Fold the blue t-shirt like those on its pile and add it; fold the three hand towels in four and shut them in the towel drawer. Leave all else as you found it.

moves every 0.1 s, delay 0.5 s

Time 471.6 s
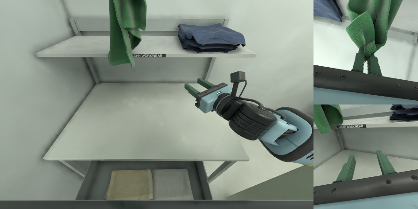C543 R536557345455506589589492545050e632571272 L480477368505548588400500505010e421492286 E500543

R498497499500500502500 L503501497500501501500
L502500498
L501499499
hold
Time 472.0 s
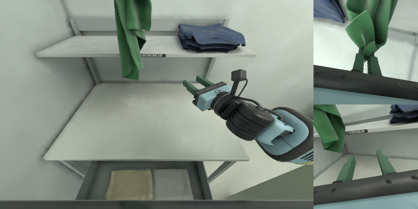C543 R534554345456502590590497544050e630572274 L483477365506547588400500507010e421492285 E500543

hold
hold
E500493
E500472
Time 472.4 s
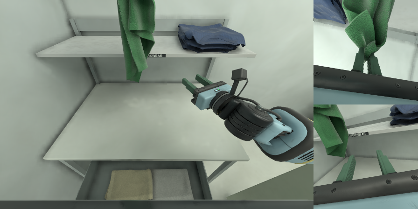C543 R533553345457500590590500543050e630572275 L484478364506547588400500507010e422492285 E500543

E500444
E500426
E500430
E500454
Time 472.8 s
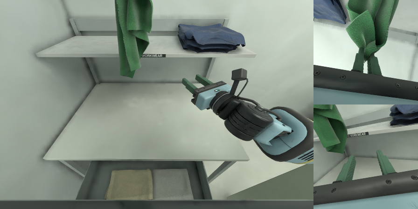C543 R533553345457500590590500543050e630572275 L484478364506547588400500507010e422491285 E500543

hold
hold
hold
hold
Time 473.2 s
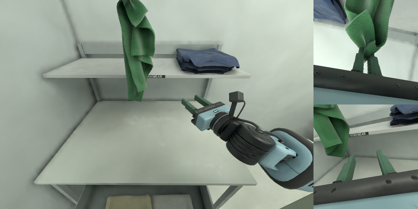C529 R534557342457500590590500543050e630577272 L484482362507547588400500508010e422496283 E500530

hold
hold
hold
hold
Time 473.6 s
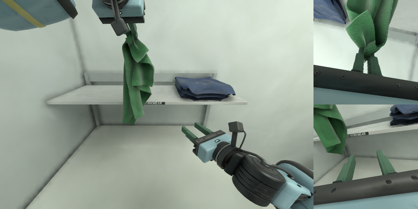C523 R534560342457500590590500543050e630579271 L484485361507547588400500508010e422499283 E500523

hold
hold
hold
hold
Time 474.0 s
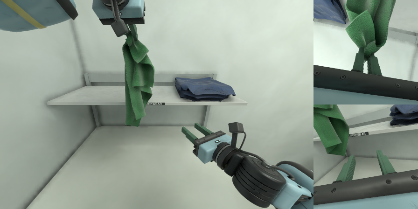C523 R534560342457500590590500543050e630579271 L484485361507547588400500508010e422499283 E500523

hold
hold
hold
hold
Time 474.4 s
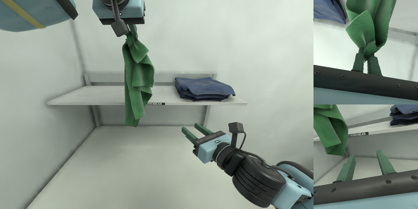C523 R534560342457500590590500543050e630579271 L484485361507547588400500508010e422499283 E500523

hold
hold
hold
hold
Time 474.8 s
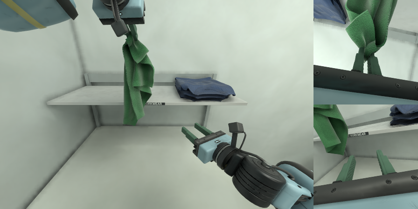C523 R534560342457500590590500543050e630579271 L484485361507547588400500508010e422499283 E500523

hold
hold
hold
hold
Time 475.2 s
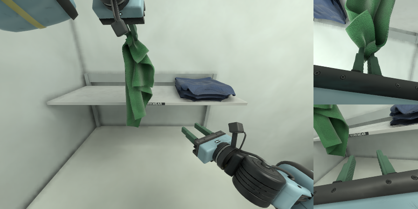C523 R534560342457500590590500543050e630579271 L484485361507547588400500508010e422499283 E500523

hold
hold
hold
hold
